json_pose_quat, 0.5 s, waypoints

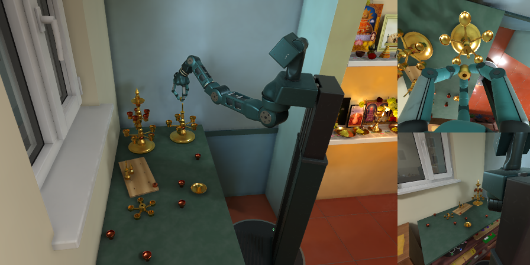R 605 -351 298, -1 1 -100, -100 -3 1, 20, tips 0 -18 152, 17 10 152, -16 9 152. Base. Camera 183 1200 1019, 17 -84 -51, -98 -21 3
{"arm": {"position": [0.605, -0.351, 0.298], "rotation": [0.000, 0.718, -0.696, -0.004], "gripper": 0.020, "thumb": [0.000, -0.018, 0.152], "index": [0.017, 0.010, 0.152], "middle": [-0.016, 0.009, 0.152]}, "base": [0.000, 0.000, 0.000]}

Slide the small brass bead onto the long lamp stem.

{"arm": {"position": [0.604, -0.371, 0.288], "rotation": [-0.001, 0.708, -0.706, 0.000], "gripper": 0.005, "thumb": [0.000, -0.007, 0.147], "index": [0.001, 0.001, 0.144], "middle": [0.000, 0.000, 0.143]}}
